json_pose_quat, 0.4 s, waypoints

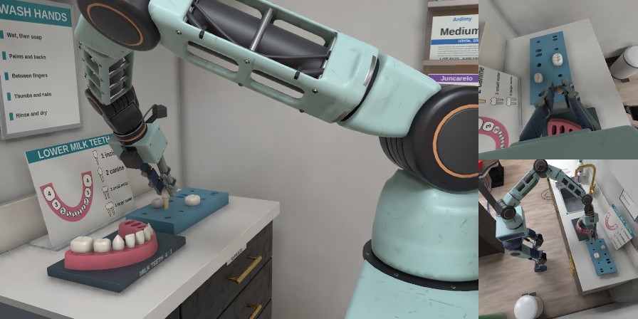R 586 -285 969, 3 -62 -78, -100 -5 0, 20. Base. Camera 47 504 1232, 40 -89 -21, -91 -41 -1
{"arm": {"position": [0.586, -0.285, 0.969], "rotation": [0.227, 0.684, -0.650, 0.241], "gripper": 0.020}, "base": [0.000, 0.000, 0.000]}

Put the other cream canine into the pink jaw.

{"arm": {"position": [0.576, -0.247, 1.000], "rotation": [0.188, 0.771, -0.544, 0.273], "gripper": 0.011}}
